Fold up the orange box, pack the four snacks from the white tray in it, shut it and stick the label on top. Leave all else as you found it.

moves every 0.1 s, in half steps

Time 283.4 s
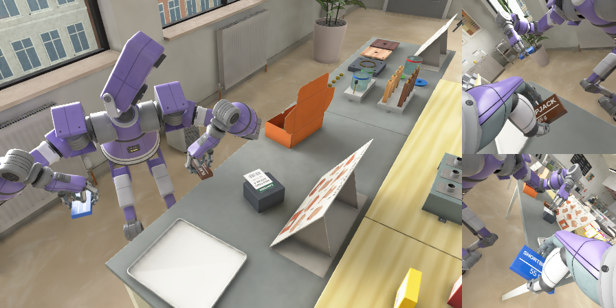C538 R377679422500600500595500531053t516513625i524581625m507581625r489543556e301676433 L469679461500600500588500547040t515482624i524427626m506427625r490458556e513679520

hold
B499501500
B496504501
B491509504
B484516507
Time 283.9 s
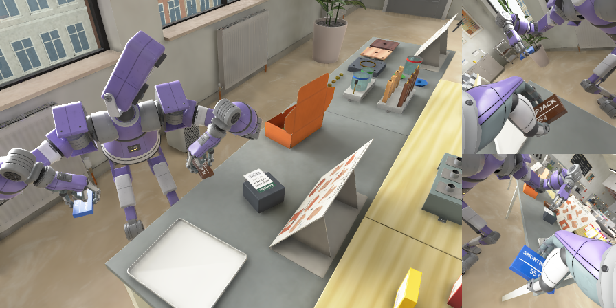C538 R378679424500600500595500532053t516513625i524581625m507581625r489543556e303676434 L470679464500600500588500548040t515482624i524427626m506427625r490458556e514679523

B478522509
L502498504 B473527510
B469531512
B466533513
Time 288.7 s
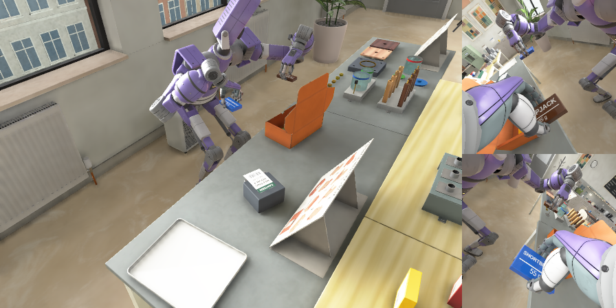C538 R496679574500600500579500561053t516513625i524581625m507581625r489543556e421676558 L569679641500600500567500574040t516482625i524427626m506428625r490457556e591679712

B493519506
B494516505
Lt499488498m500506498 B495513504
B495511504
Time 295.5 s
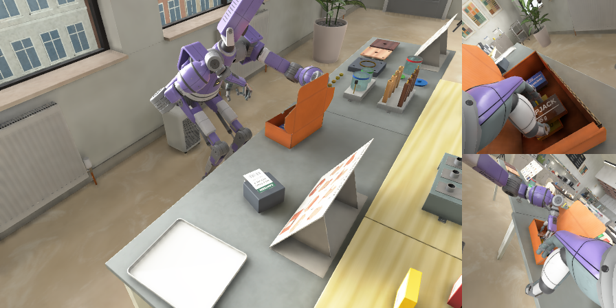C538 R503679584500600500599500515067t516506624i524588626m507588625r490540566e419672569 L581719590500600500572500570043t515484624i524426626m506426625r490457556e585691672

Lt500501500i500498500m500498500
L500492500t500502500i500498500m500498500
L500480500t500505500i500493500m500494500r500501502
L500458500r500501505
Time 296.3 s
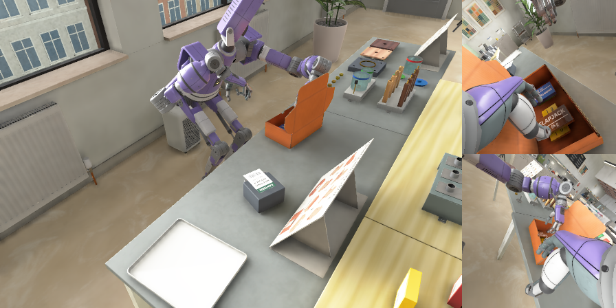C538 R503679584500600500599500516067t516506624i524588626m507588625r490540566e419672569 L582699592501600500569500572054t515488624i524419626m506419625r490460564e587682671

L510434551500480500500
L502454570500478502500
L494466588500476502500
L488476593502476500500
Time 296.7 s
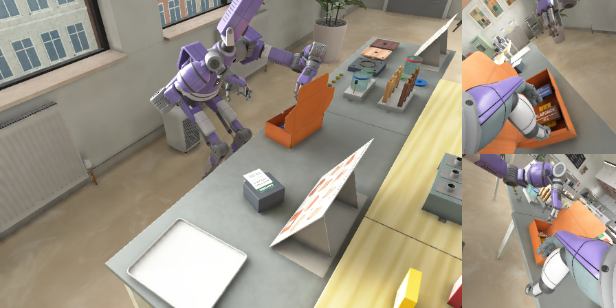C538 R503679584500600500599500516067t516506624i524588626m507588625r490540566e419672569 L582689608500600499556500583054t515488624i524419626m506419625r490460566e593682684

L485478597502476500500
L485480599502476502500
L485480597500476502500
L485478599500474502500e505488601
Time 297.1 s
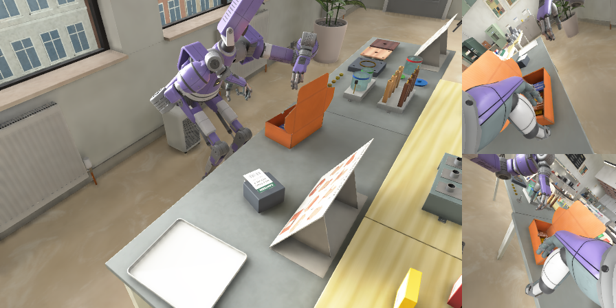C538 R503679584500600500599500516067t516506624i524588626m507588625r490540566e419672569 L579685627501600499541500591054t515488624i524419626m506419625r490460566e596683704

L485478597502476502500
L486480595502476502500
L486482589502478500500
L490484569502482500500
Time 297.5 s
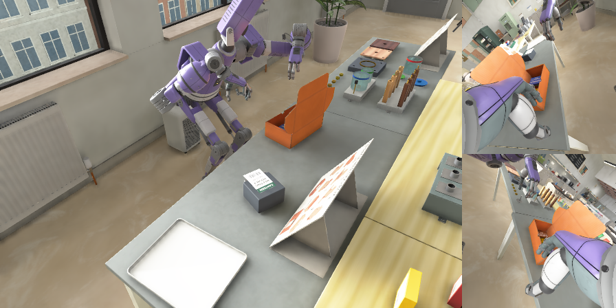C538 R503679584500600500599500516067t516506624i524588626m507588625r490540566e419672569 L576680647501600500524500597054t515488624i524419626m506419625r490460566e594679726

L492488547500488502500
L496496522
L499498508
L502500500502500500500
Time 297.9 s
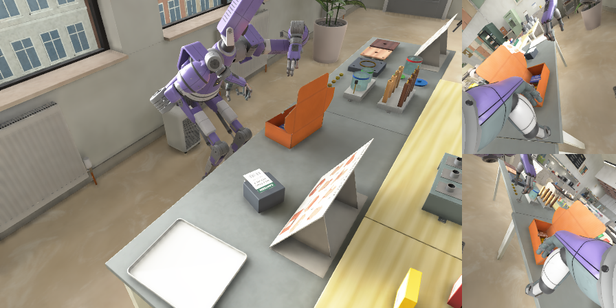C538 R503679584500600500599500516067t516506624i524588626m507588625r490540566e419672569 L575679653500600500519500598054t515488624i524419626m506419625r490460566e592676734

hold
hold
R500498500 L500498500
R500492500e504500498 L500492500e500492500
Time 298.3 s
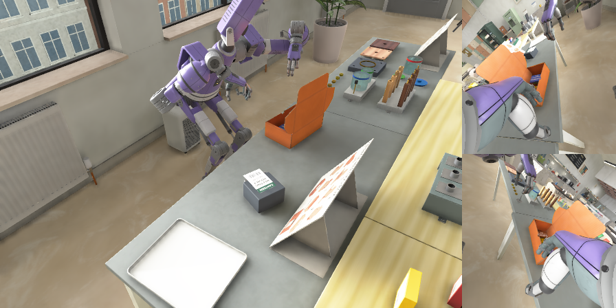C538 R503679584500600500599500516067t516506624i524588626m507588625r490540566e419672569 L575679653500600500519500598054t515488624i524419626m506419625r490460566e593676733

R500478500e508492501 L498480502e498482500
R500466500e508478503 L498464502e496470500
R500454500e506466503 L500454500498500500500e496460498
R500448500e512466499 L500448500e499460490
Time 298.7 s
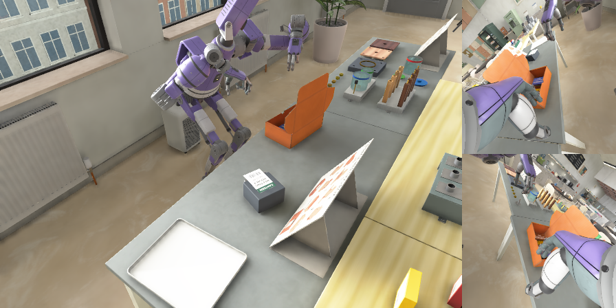C538 R503672584500600500599500516067t516506624i524588626m507588625r490540566e421667569 L575672654500600500519500598054t515488624i524419626m506419625r490460566e592670733

R500452500498500500500e512468501 L500452500e499462490
R500454500e508466503 L500454500e499460494
R500460500500500500500e502466504 L500462500e496462500
R500460500e502464504 L500460500e496460498
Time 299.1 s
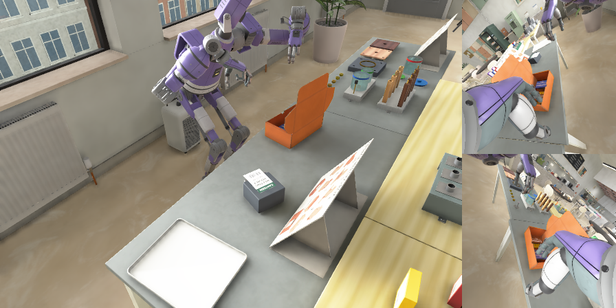C538 R503661584500600499599500516067t516506624i524588626m507588625r490540566e423660570 L575661654500600499519501598054t515488624i524419626m506419625r490460566e592662732

R500458500e504462502 L500456498e498458496
R500456500e506464503 L500456498e498460496
R500460500e504464502 L500460500e496462498
R500460500e502462502 L502460500e496462500
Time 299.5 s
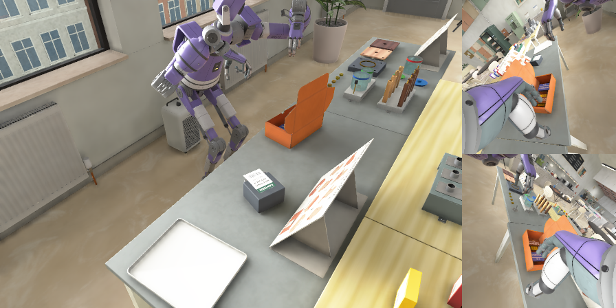C538 R503652584500600499599500516067t516506624i524588626m507588625r490540566e424652570 L575652653500600499519501598054t515488624i524419626m506419625r490460566e591653731

R500460500e504464502 L502460500e498462498
R502466498e504470502 L500466500e498466498
R502476498e500474504 L500476500e496472502
R500488500e497484506 L500488498e496482504
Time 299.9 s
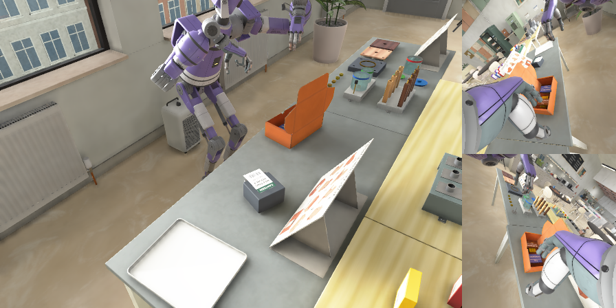C538 R503644584500600500599500516067t516506624i524588626m507588625r490540566e425645571 L575644653500600500519500598054t515488624i524419626m506419625r490460566e590646731

L500498500500500500500
R500500500502500500500 L500500500
hold
R500498500500500500500 L500498500
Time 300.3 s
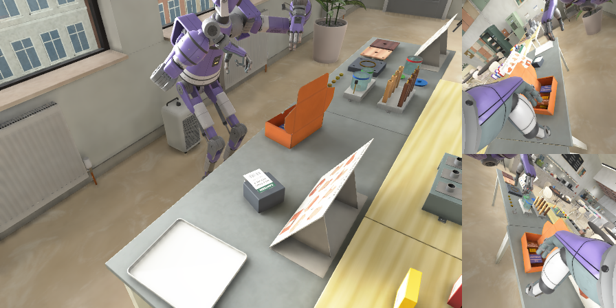C538 R503645584500600500599500516067t516506624i524588626m507588625r490540566e424644571 L575644653500600500519500598054t515488624i524419626m506419625r490460566e590645731

Rt499502500m500499500 Lt500498500i500501500m500501500
R514498499500504500500t499508500i500494500m500493500 L502506496498498502500t500495500i500505500m500505500
R532496499498510498500t500513500i500489500m500488500 L505514490493492505500t500495500
R559494495498518496500t500512500i500489500m500488500 L510526483489486509500t500495500i500506500m500505500
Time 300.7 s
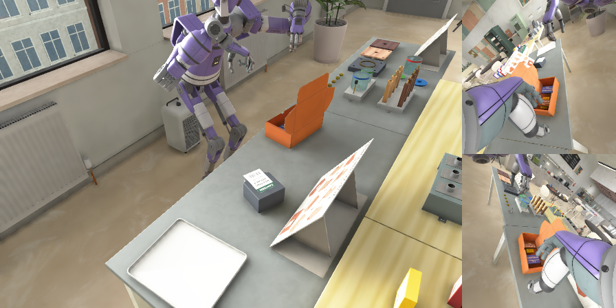C538 R508644584501600500599499511050t515515624i524580626m507579625r490540566e428644570 L576647652497600497515504599046t515484624i524423626m506423625r490460566e589646733

R581492493498524496500t500505500m500497500 L514538477483480513500t500496500i500506500m500505500
R597490492499530494500t500503500i500498500m499498500 L517546471479476514500t500496500
R603490495497532494500t500500501i500497500m500497500 L517548471479476516500t499500500i500502500m501500500
R605490493497532494500t500503500i500496500 L515550471479474516500t500496499i500503499m500502499r500500499
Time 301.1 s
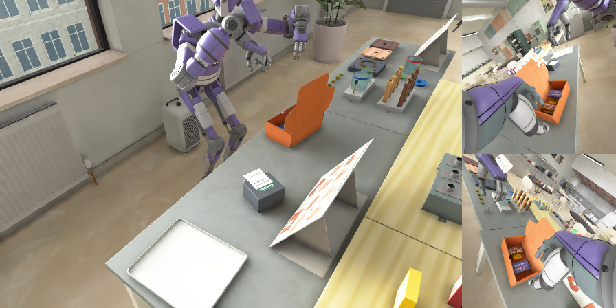C538 R529642582504600498599496489041t515518625i524575626m506574625r490540566e446643568 L579657645488597481497519598038t515481624i524428626m506427625r490460566e585651741

R605490491497532492500t500502500i500498500m500499500 L517550469479474516500t500498500i500500499m500501500r499500500
R603492491497532492500t500501500i500499500m500499500 L517550469479476516500t500497500i500502500m500502500r500500499
R603492493497532492500t500502500i500498500 L515550469479474516500t500494500i499503500m500503500r500500498
R605490493497532492500t500506499i500496499m500497499r500500499 L515550469477474516500t500501500i500499500m500500501r501500500
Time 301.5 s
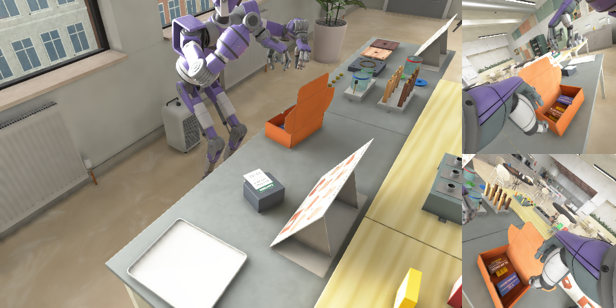C538 R548641580508600495595491469038t515520625i524573626m506573625r490540566e466640570 L582666639482592465478530593033t515477624i524430625m506429625r490460565e580659746

R605490493497532494500t500501500i500499500m500499500r500500501 L515550469477474514500t500501500i500498500m500499500r500500501
R603492489497532494500 L515550471479474514500
R602492485497532492500t500498500r500500501 L513552469479474516500
R596498476497532492500 L515552469479474516500e451578484
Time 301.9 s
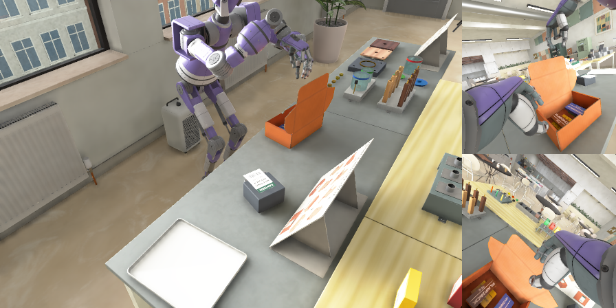C538 R571639578510599492584487448035t515522624i524571626m506572625r490540566e484635577 L585676631481583447457541580035t515478624i524428625m506428625r490460566e573671746

R591508466497532492500 L515552469479474516500e444582477
R572526462497530494500 L513550469479476514500e438578471
R551544464497524494500 L511550465479474514500e433576464
R528554474496514496500 L511544463479474516500e430574454
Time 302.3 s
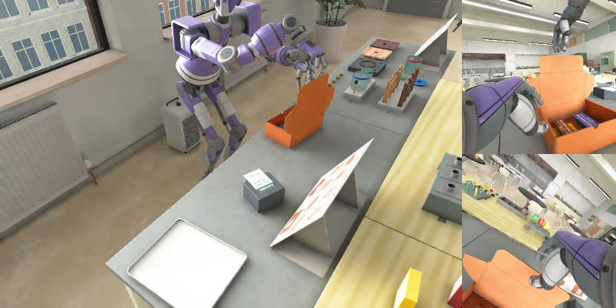C538 R587645570512598487570482431035t515522624i524572626m506572625r490540566e496633584 L588688623484569430436547561035t515478624i524428625m506428625r490460566e560688740

R511558487498508498500 L508540459479476516500e425570443
R502548496 L506540456481476514500e423562439
R500532498 L506536458483478513500e427548439
R500518500 L503532470487484509500e444532455
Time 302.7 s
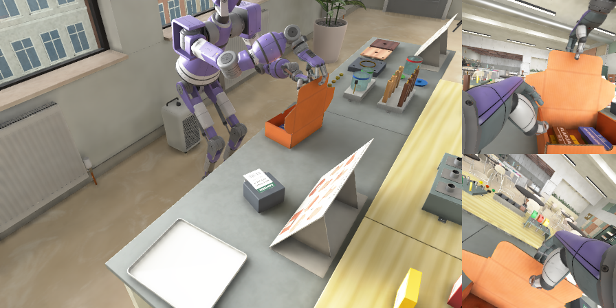C538 R588653569512598486568481429035t515522624i524572626m506572625r490540566e495639584 L590695615489558419423547544035t515478624i524428625m506428625r490460566e544701728

L502532482492490505500
L501526494
L500518498500498502500
L500510500
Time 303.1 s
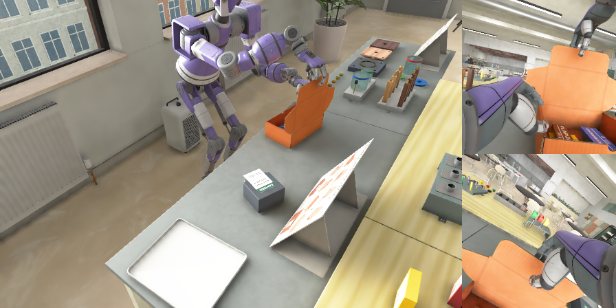C538 R588654569513598486568481429035t515522624i524572626m506572625r490540566e495639584 L590700612491554417420546539034t516477624i524428625m506428625r490460566e539703725

Lt499502500
R500500498 Lt498503501
hold
Lt497504501
Lt496504501
Lt496505500
R500500498 Lt495505500
Lt495506500
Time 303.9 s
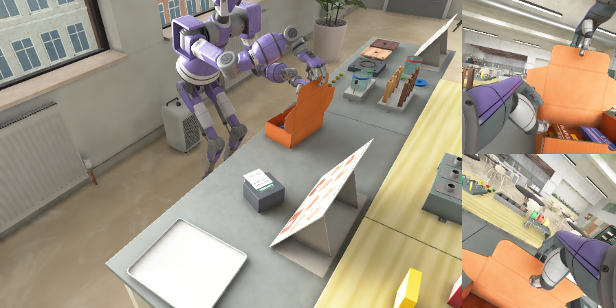C538 R588654569512598486568481429035t515522624i524572626m506572625r490540566e495639584 L590701612491554417420546539033t517476624i524428625m506428625r490460566e539703725

hold
Lt495506501
Lt494506501
Rt500504500i500495500m500496500 Lt494507501
Rt500505500i500494500m500495500
Ri500494500m500495500 Lt494507500
Rt500504500i500494500m500495500 Lt493508500
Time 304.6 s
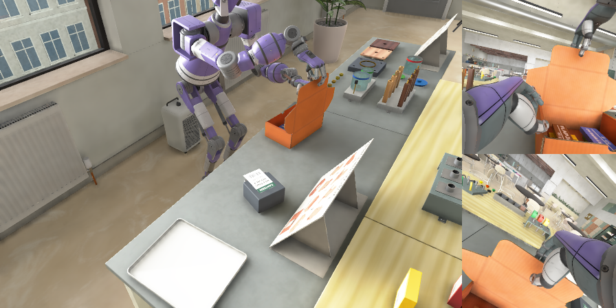C538 R588654569513598486568481429027t515525624i524567626m506568625r490540566e495639584 L590700612491554416420546538034t516477625i524428625m506428625r490460566e539703725

Rt500503500i500494500m500495500
Rt500503500i500494500m500495500
Rt500504500i500494500m500495500 Lt493508500
Rt500504500i500494500m500495500 Lt493509500
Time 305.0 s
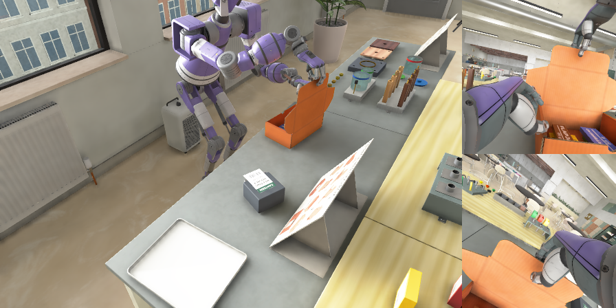C538 R588654569513598486568481429016t515529624i524559626m506562625r490540566e495639584 L590700612491554416420546538034t516477624i524428625m506428625r490460566e539703725

Rt500504500i500494499m500495500
Rt500504500i500493499m500495500
Rt500504500i500495500m500495500
Rt500504500m500495500
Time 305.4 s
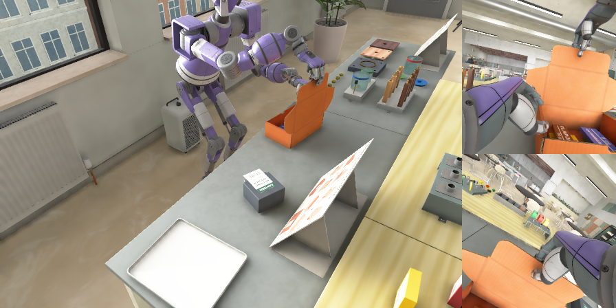C538 R588654569513598486568481429005t515534624i524552626m506555625r490540566e495639584 L590700612491554416420546538035t515477624i524428625m506428625r490460566e539703725

Rt500504500m500495500 Lt493509500
hold
Rt500506498i499495498m500498498r500500499 Lt493510500
Rt501514494i497491496m499495496r500500497
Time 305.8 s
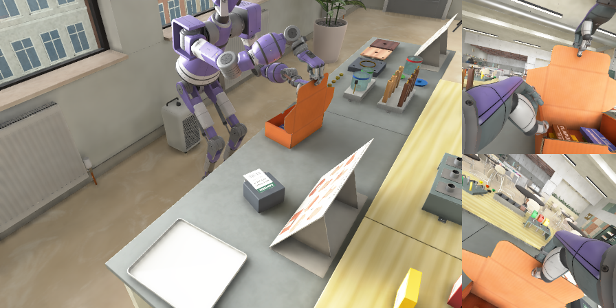C538 R588654569512598486568481429000t515536624i524551626m507552625r490540566e495639584 L590700612491554416420546538035t515478624i524428625m506428625r490460566e539703725

Rt502522491i496487495m499491494
Rr500500497 Lt492510501
R500500500498500498500r500500497
R498500500495500493500
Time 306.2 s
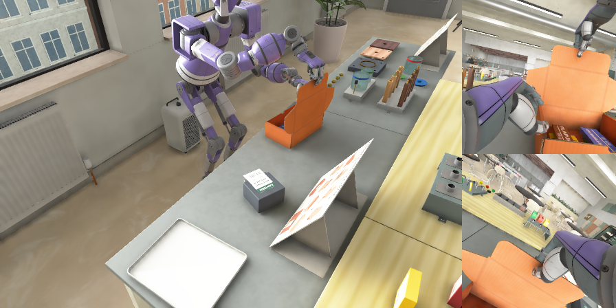C538 R588654569514598485568480429000t515537624i523550626m507550624r490541562e495639584 L590700612491554416420546538035t515478625i524428625m506428625r490460566e539703725

R496502502489500489500i497488495r500500497 L500508500
R493502505481500482500
R491504507476500478500r500501497 Lt492510500
R489504509472500473500
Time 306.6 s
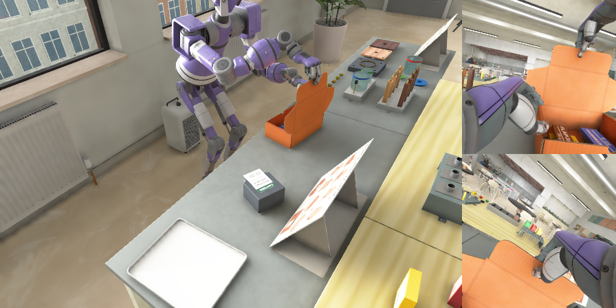C538 R587654570527592471564461434000t515537624i524550626m507550624r490541559e490645582 L590700612491554416420546538035t515478625i524428625m506428625r490460566e539703725

R489506511472500473500e465532485
R487508513472500475500t502522491m498493496r500501498e465530487
R485510515472500473500
R485512515472500473500
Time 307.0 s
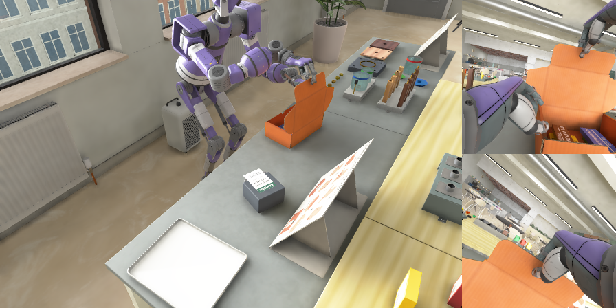C538 R584655573544578454553437444000t515537624i524551626m505551624r490542556e483652579 L590700612491554416420546538035t515478625i524428625m506428625r490460566e539703724

R484514517472498473500 Lt492511499
R482516517470500473500
R482520517470500473500e476536504
R482522517472500473500
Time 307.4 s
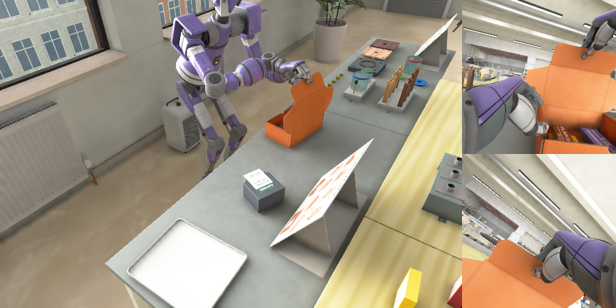C538 R581657576555560442541420457000t515537624i524551626m505551624r490542556e478660580 L590700612491554416420546538036t515479624i524428625m506428625r490460566e539703724

R482528517472500473500 Lt493510500
R483538515470500473500
R485550513470500475500
R493564505472502475500t502520492i496486494r500501499e492538521 Lt493510501
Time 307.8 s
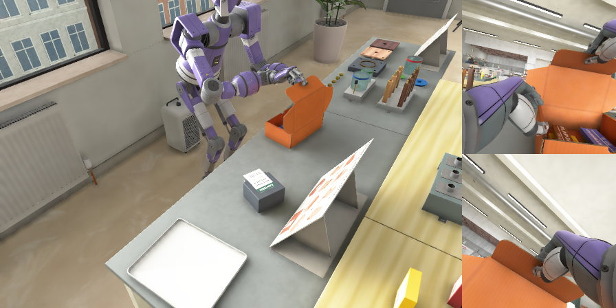C538 R577663580566531432522405478000t515539623i524552626m505552625r490542556e473669583 L590700612491554416420546538036t515479624i524428625m506428625r490460566e539703724

R503570494476502476500e506532525
R511568487478500480500
R514556483483500486500 Lt493509500
R511538485491500493500
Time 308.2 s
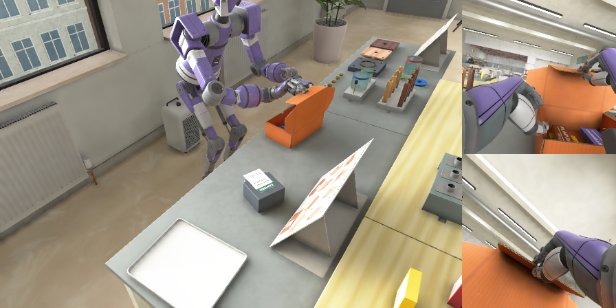C538 R579672578569510429507400493000t515538624i525552626m505553625r490543555e475674587 L590700612491554416420546538036t515479625i524428625m506428625r490460566e539703725

R509526491
R505520492
hold
Lt494509500
hold
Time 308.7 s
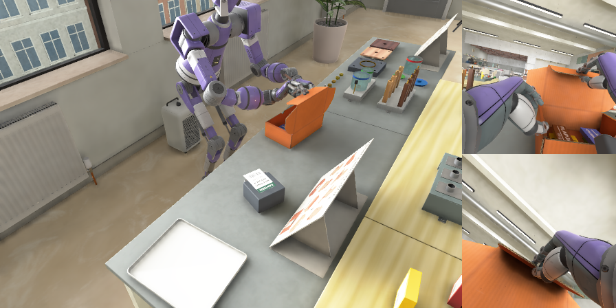C538 R579673578570508429505400494000t515538624i525553626m505554625r490543555e476675588 L590700612491554416420546538036t515479624i524428625m506428625r490460566e539703725

R502514498t501513495i497489496m500493497
R496508504505502507500t500503499i499497499m500498499
R489498511509502511500t500499500i500501500m500501500
R482484517513500513500t500499500i499501500m500502500 Lt494508500
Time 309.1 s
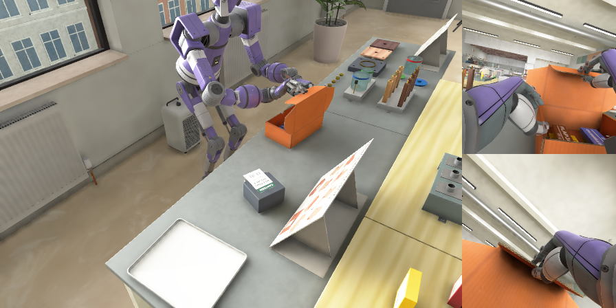C538 R577672580569513428509401491003t515537624i525555627m505555625r490543555e475675588 L590700612491554416420546538036t515479624i524428625m506428625r490460566e539703725

R480468522517500516500t500498500i499501500m500502500
R480454522518502520500t500497500i499502500m500503500e486480479
R480448522518500520500t500493500i500508499m500507500r500499503e492476479
R476452520517500516500t500488500i500516498m500512500r500499505e493482485 Lt494507500
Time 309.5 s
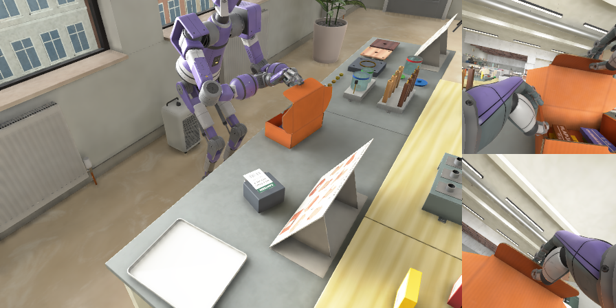C538 R573663585566531432522405478013t515532624i524560627m505560625r490543557e471672584 L590700612491554416420546538036t515479624i524428625m506428625r490460566e539703725

R471458515517500512500t500487500i499519497m501514500r500499505e489486487
R460470500519498508500t500491500i499511499r500499505e472486481 L500506500
R451480484526494504500t500496500i499503500r500499505e452486476 L500498500
R443490467532492505500i500498501r500499504e432482472 L506484505
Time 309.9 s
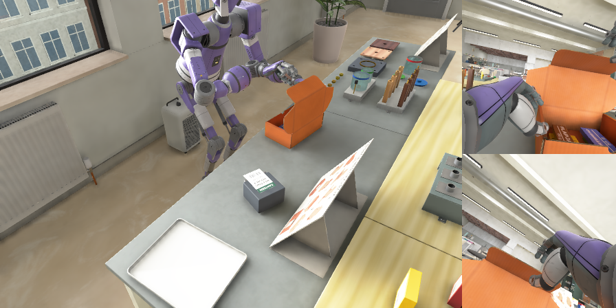C538 R565658585565544438527410465036t515522624i524574625m506572625r490541563e465669580 L590700612491554417420546539037t514480624i524428625m506428625r490460566e539703725

R437496458534492503500r500499503e416476469 L515466511504502502500t495505500
R436496454536492503500 L534448525509504509500t500500501
R438498452536490503500 L551438533515506513500t504495500
R444502449536490503500 L558430525517508516500t505494500
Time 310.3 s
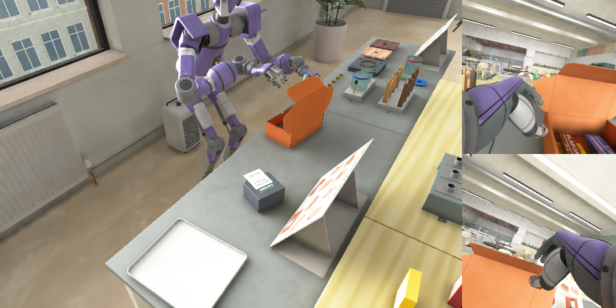C538 R550658575568561459533425443036t515521624i524572625m506572625r490540566e446663574 L598688618484560422418536544039t512482625i524428625m506428625r490460566e550699727

R449506443536492503500e405450488 L561422511519508518500
R453510436536492503500e410444494 L561420491519506518500
R460512432536492503500 L558426475519506518500
R460512430536490503500 L562442459519508518500
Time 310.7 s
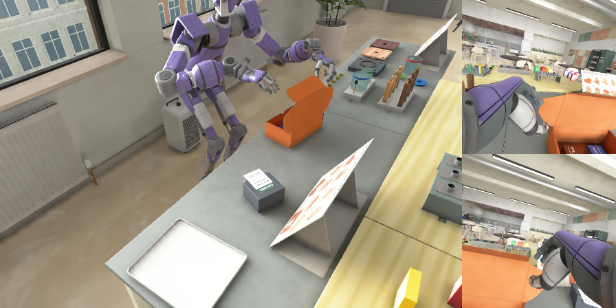C538 R540660562568571482539443427036t515521624i524572625m506572625r490540566e426652573 L611672615471567431417518553036t514479624i524428625m506428625r490460566e570685720

R462512430536490503500 L560464453517506516500
R470514433536492503500 L544484458511504511500
R482516434536492503500 L529496470508502505500
R504518434538490503500 L513500485
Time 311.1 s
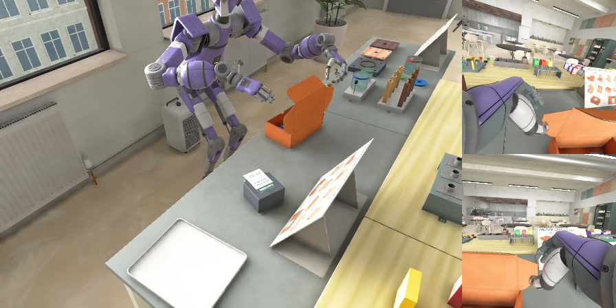C538 R535664549567574506545465418036t515521624i524572625m506572625r490540566e416644574 L619669608464570438418507557036t514479624i524428625m506428625r490460566e580675706

R524522434536490503500 L504500496500500500500
R536524437536492503500
R537522445532494503500e558496481
R528516458524494502500
